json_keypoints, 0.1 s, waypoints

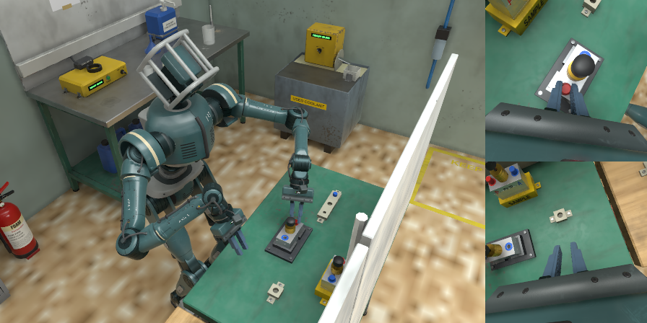R 503 -221 996, 50 1 -87, 2 -100 0, 18. L 538 46 926, 23 -45 -86, -89 -45 -1, 16. Base. Camera 1034 -831 2007, -50 60 -63, 78 63 -3
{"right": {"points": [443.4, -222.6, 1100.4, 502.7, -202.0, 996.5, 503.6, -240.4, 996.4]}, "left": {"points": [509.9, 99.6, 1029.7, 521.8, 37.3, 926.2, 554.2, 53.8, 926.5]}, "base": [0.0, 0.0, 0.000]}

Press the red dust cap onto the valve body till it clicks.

{"right": {"points": [444.6, -223.3, 1099.8, 503.9, -202.6, 995.8, 504.7, -241.1, 995.7]}, "left": {"points": [510.3, 99.0, 1022.2, 529.2, 41.0, 918.4, 547.0, 50.1, 918.4]}, "base": [0.3, -0.3, -0.001]}
